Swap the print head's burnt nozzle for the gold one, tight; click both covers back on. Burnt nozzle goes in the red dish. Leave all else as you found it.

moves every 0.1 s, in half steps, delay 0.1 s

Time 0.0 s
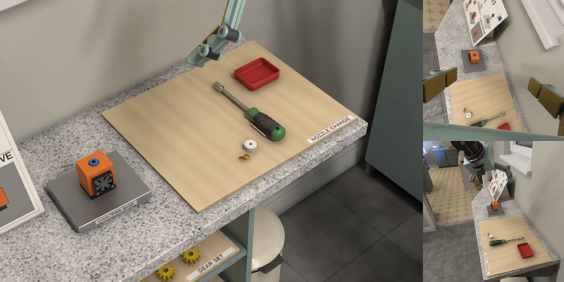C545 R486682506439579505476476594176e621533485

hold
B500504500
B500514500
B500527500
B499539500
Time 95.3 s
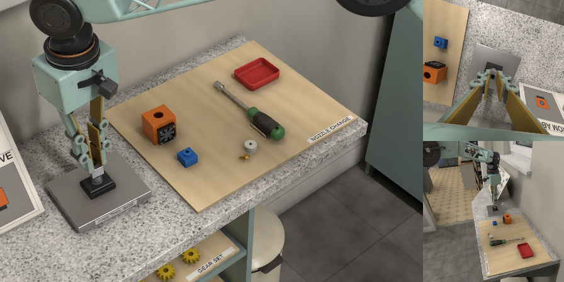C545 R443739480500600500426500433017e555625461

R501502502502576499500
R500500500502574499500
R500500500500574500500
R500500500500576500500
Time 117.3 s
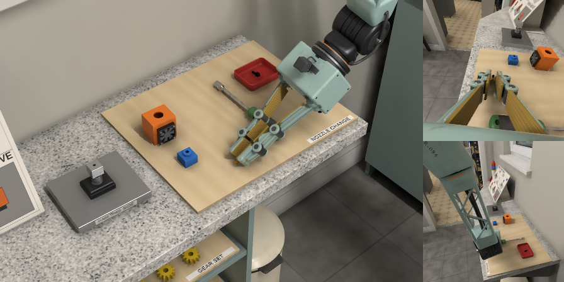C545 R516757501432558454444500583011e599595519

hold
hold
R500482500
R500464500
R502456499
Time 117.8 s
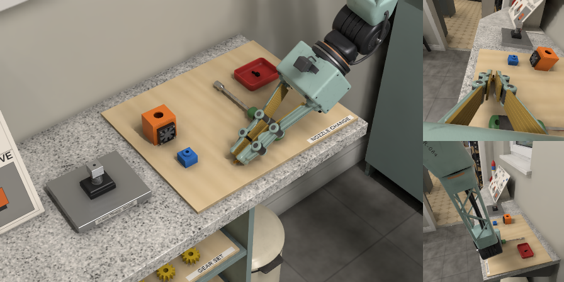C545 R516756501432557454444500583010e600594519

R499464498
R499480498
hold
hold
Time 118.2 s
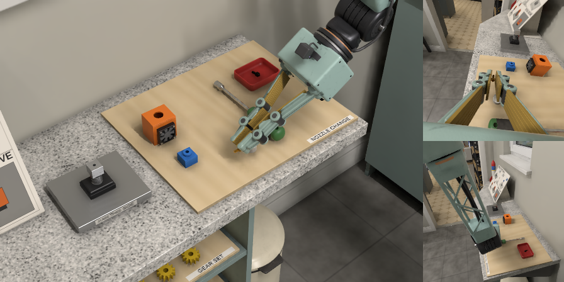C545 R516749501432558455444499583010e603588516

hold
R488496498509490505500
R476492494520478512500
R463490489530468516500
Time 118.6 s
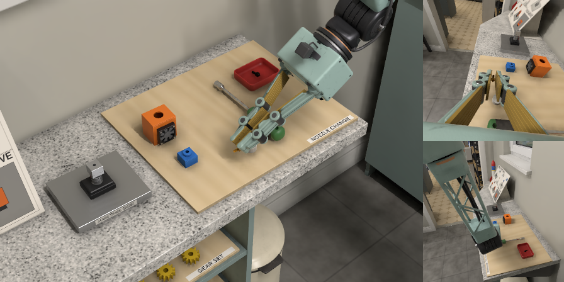C545 R515748501432558454442497581010e603588516

R456488487536460520500
R452488487539456523500
R450488488543456526500
R449486486541456527500
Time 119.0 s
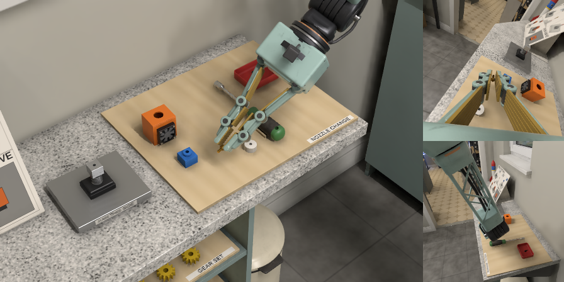C545 R506746499439561450423469556010e599588511

R449486486541454527500
R449486486541454527500
R449486486541454527500
R451486485541454527500
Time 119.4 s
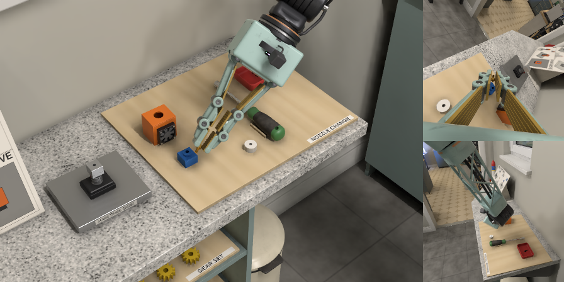C545 R495743496445565448419442513010e595588505

R449488486539454528500
R449486486539454528500
R449486486539454528500
R449486486539454528500
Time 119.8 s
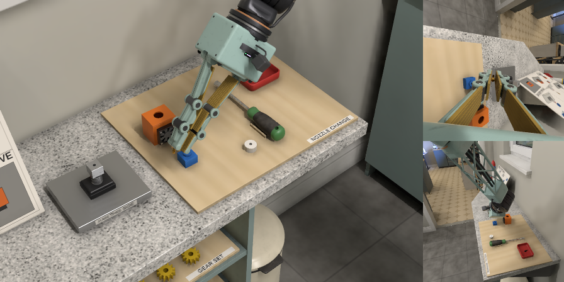C545 R484740493451570449436431466010e591589499

R447488487539454528500
R447486487539454528500
R447486487539454528500
R448486484538452526500
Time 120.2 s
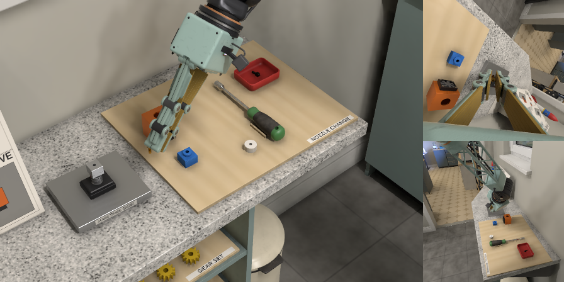C545 R473737490455576453470437428010e586590493

R448488484540452525500
R447488487540452525500
R447486487538452526500
R447486487537452524500
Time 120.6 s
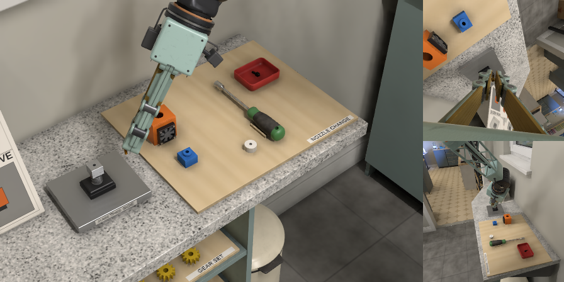C545 R461735487457581459511460409010e582592486

R448486484537454524500
R452492487537458522500
R459502488531464518500
R474520493520478512500
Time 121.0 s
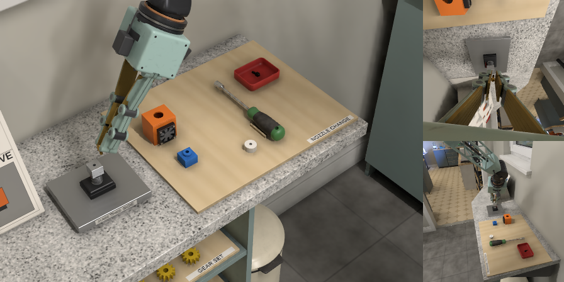C545 R450732484458584466549489413010e578594480

R488532496507490508500
R497522499
hold
R503498501
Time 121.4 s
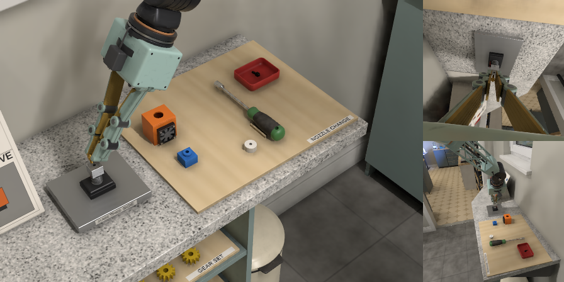C545 R446737483457585469559500419010e575598478

hold
hold
R500500500
hold
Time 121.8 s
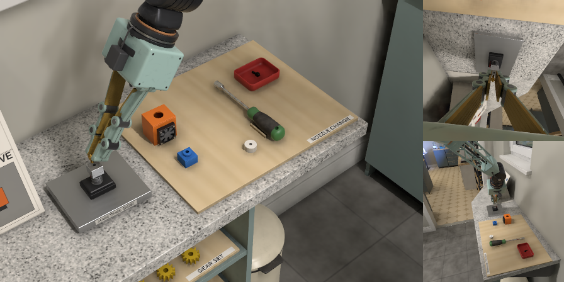C545 R447737483457585469559500419010e575597479

hold
R502506499502500499500
R503512501
R503516501
R503514501
hold
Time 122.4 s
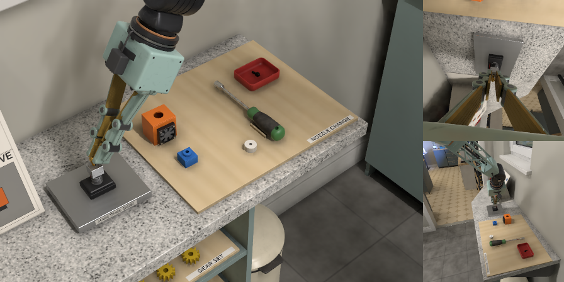C545 R447739483457585469559501419010e574598478

hold
hold
hold
hold
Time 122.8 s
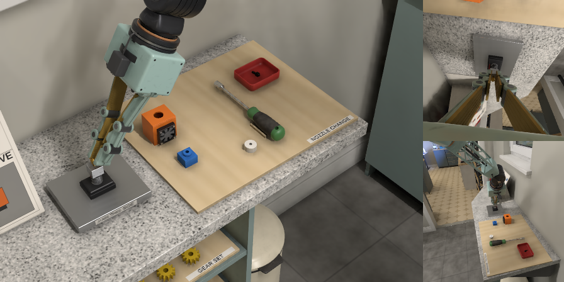C545 R447740483457585469559500419009e574598479

R500500500500502500510
R500500500500502500508
R500500500500500500500
hold
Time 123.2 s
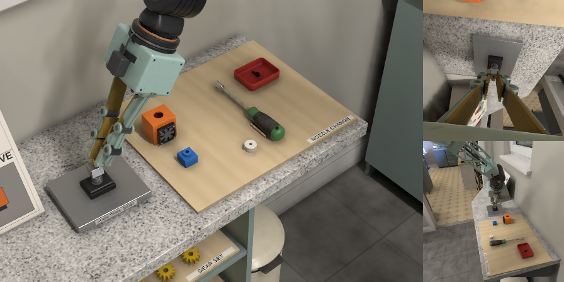C545 R447740483457585470558500419020e574598478

hold
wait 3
R497484499502492499500
R497468499507482501500
R497470497516464502500
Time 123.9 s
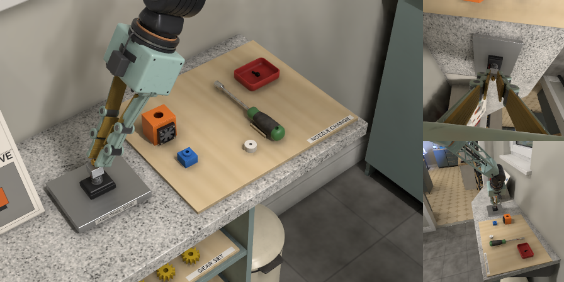C545 R447739483458585469560501420018e574598478

R496486495522448502500
R491496495526440500500
R494494496526436500500
R493492494528436500500
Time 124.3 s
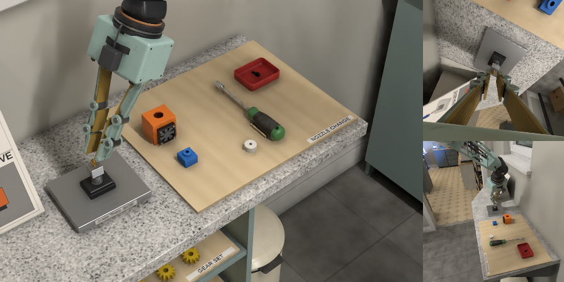C545 R446734482467589469584512446018e572601477

R493494494528438500500
R493496494527438498500
R492494497528440495500
R493496494529440493500
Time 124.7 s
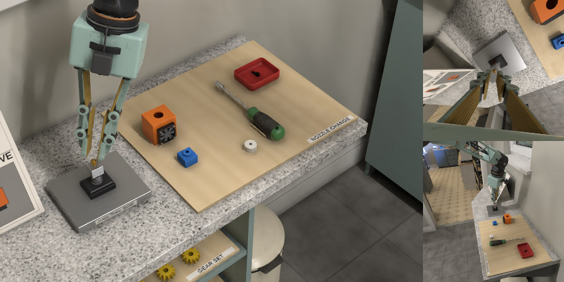C545 R445732481481595476598518494018e567608473

R493494492529440493500
R494494496529444491500
R494496496526450490500
R494508496520462490500
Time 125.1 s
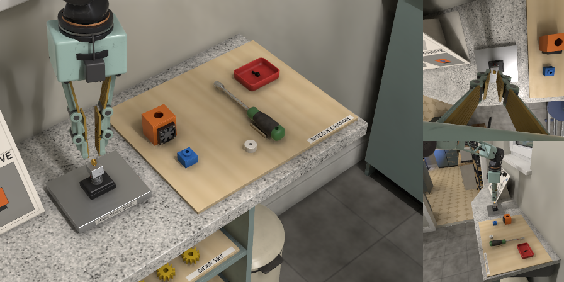C545 R444731480494599490591509540018e560616465

R497520497514478492500
R499518498507490497500
hold
hold
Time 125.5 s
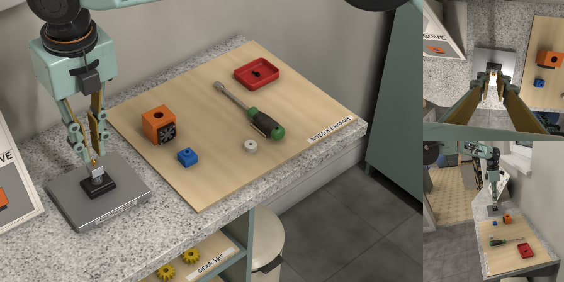C545 R443733480500600500581500558018e556623461

hold
hold
hold
R500508500500516500500
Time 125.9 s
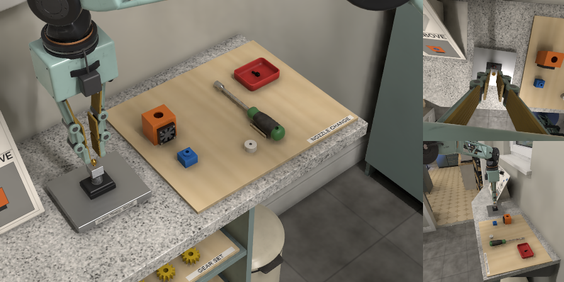C545 R443733480500600500581500558018e556622460

R500514500500532500500
R501518502500534500500
R501516502500528500500
R500520500500516500500
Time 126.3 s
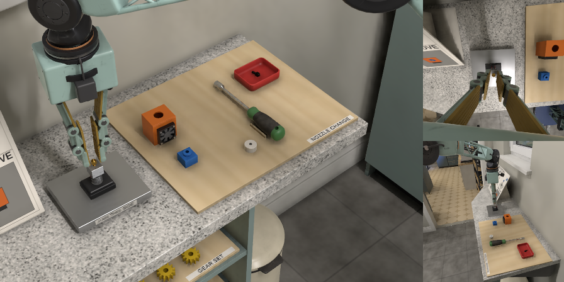C545 R443736480500600500591500540018e556623460

R500522500500506500500
R500514500
R500504500
hold
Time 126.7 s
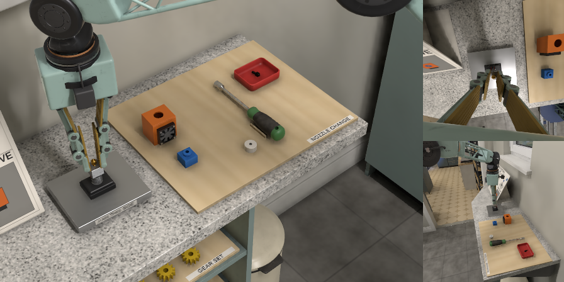C545 R443739480500600500593500536018e555625461

R500500500500500500482
R500500500
hold
hold
hold
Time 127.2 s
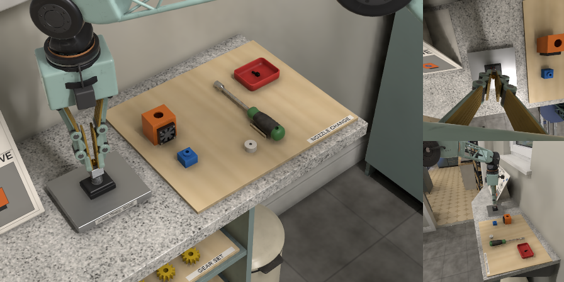C545 R443740480500600500593500536009e555625461

hold
hold
hold
R500500500500520500500
R500500500500544500500
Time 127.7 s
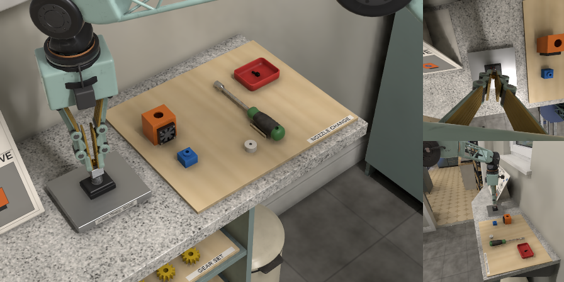C545 R443740480500600500594500534008e555625461

R500500500500562500500
R498500501500570500500
R497500499500574500500
R497500499500576500500
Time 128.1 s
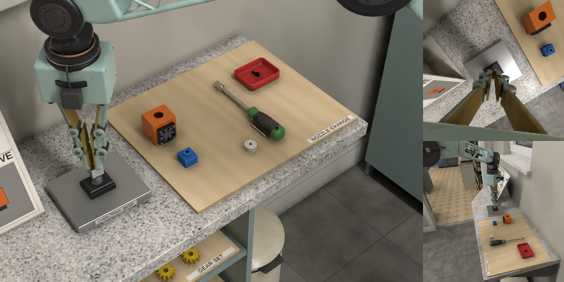C545 R443740480501600500599499487008e555625461

R497500499501576502500
R498500501501576502500
R497500499500574500500
R497500499500574500500
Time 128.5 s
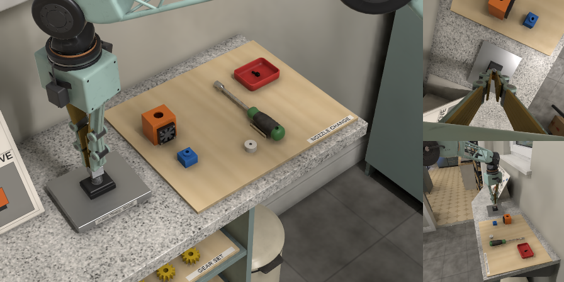C545 R443740480500600500575500434008e556624461

R497500499500576500500
R496500501500576500500
R496500501500576500500
R496500501501576502500
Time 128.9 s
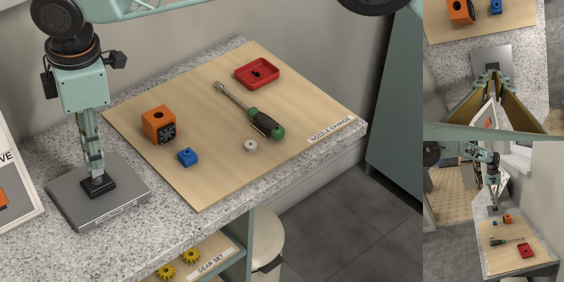C545 R443740480501600500528499404008e555625461

R496500500501576502500
R496500501500576500500
R496500501500574500500
R496500501501574502500
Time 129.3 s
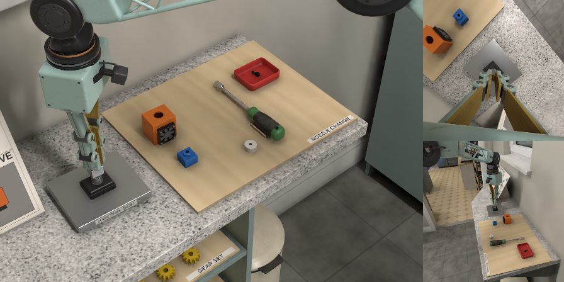C545 R443740480501600499470500405008e555625461

R496500501503576501500
R496500501502576499500
R496498501500576500500
R497498503501576502500
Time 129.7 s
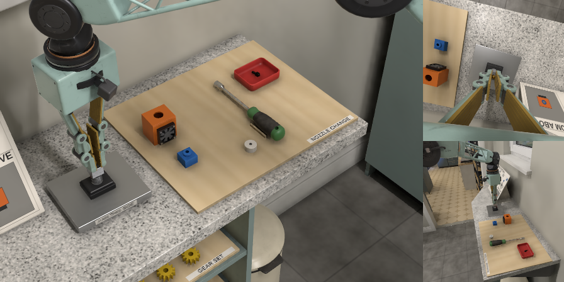C545 R443740480501600500423501436008e555625461

R497498503501576502500
R497498503501576502500
R499498503500574500500
R499498503502574499500
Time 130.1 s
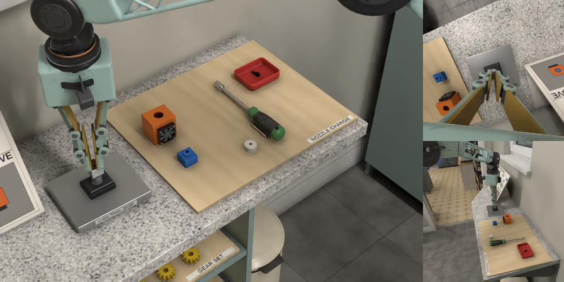C545 R443740480500600499401500489008e555625461

R499498503502576499500
R499498503503576501500
R499498503501576502500
R499498503500576500500
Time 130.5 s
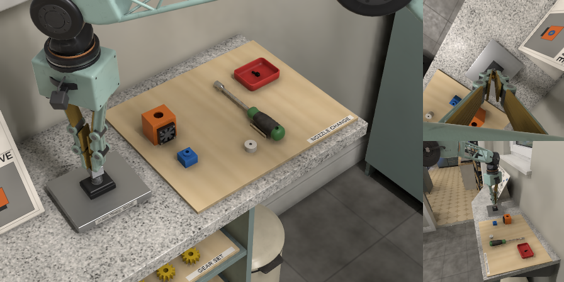C545 R443740480500600500411500545008e555625461

R499498503500576500500
R499498503500576500500
R499498503502574499500
R499498503502572499500
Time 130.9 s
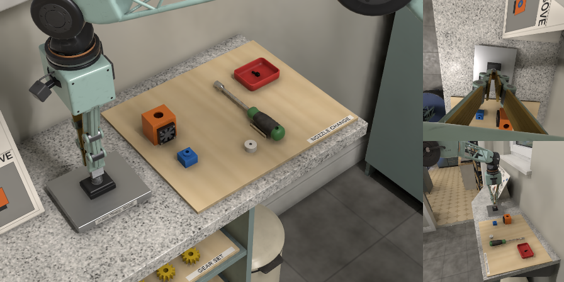C545 R443740480500600499450501587008e555625461

R501498502500560500500
R501498502501542502500
R501498502500522500500
hold
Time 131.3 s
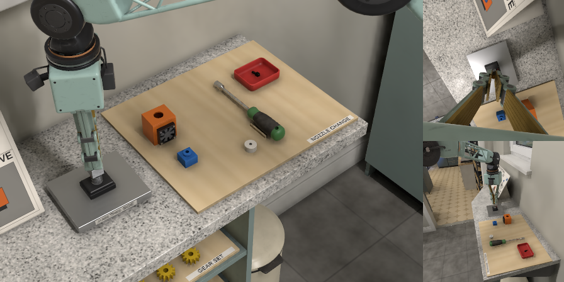C545 R443740480500600500488500599008e555625461

hold
R500498500500500500510
R501498502500500500508
hold
hold
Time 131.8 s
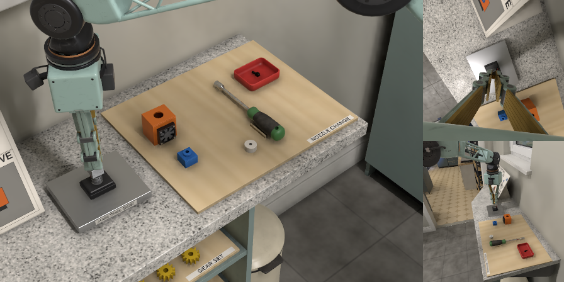C545 R443740480500600500489500599009e555625461

R499500498500496500500
R499502498500478500500
R500500500500458500500
R500500500500440500500
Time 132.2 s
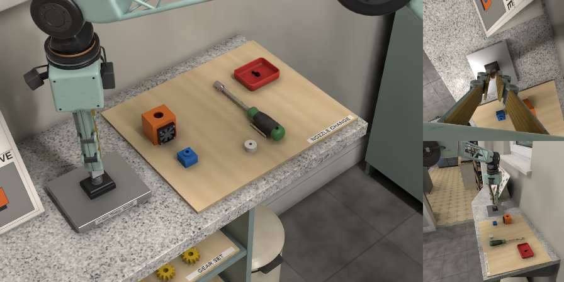C545 R443740480500600500482500598016e555625461

R500500500500430500500
R500500500500426500500
R500500500500424500500
R500500500500424500500
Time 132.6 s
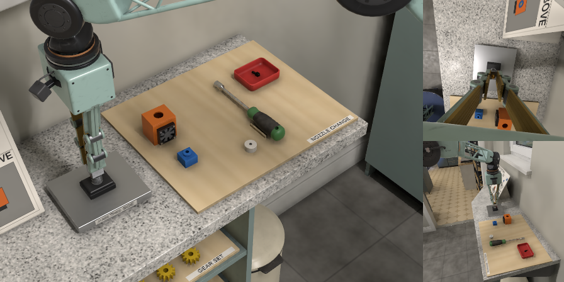C545 R443740480500600500437500578016e555625461

R500500500500424500500
R500500500500424500500
R500500500500426500500
R500500500500426500500
